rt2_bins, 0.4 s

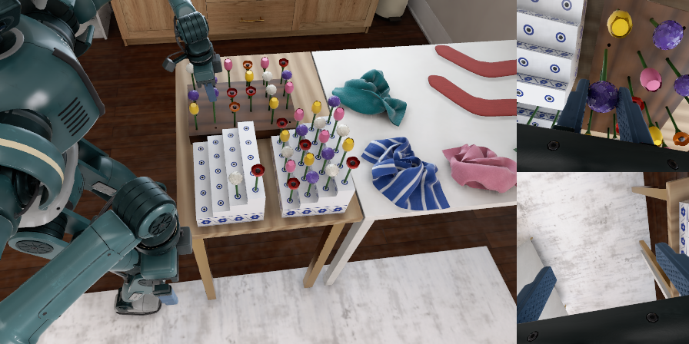R 314 -363 319, 0 0 -100, 0 100 0, 110. L 401 171 203, 15 -1 -99, -1 100 -1, 31. Base. Camera 418 -599 945, 9 55 -83, 99 -11 3

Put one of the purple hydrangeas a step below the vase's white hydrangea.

0 128 128 128 128 128 128 0 128 67 152 128 128 128 207 128 128 128
